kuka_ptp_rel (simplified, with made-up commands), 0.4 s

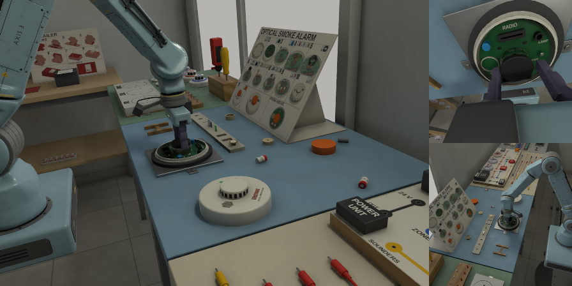R joints 6 25 13 121 -20 42 3, 477 31 50, -1 0 -100, 1 -100 0, 55. Torso joints 439. Base. Camera 302 -836 384, 28 88 -38, 94 -33 -9

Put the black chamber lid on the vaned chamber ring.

PTP_REL {A1 0.16, A2 -1.08, A3 0.32, A4 -0.46, A5 -0.01, A6 1.79, A7 -0.80}
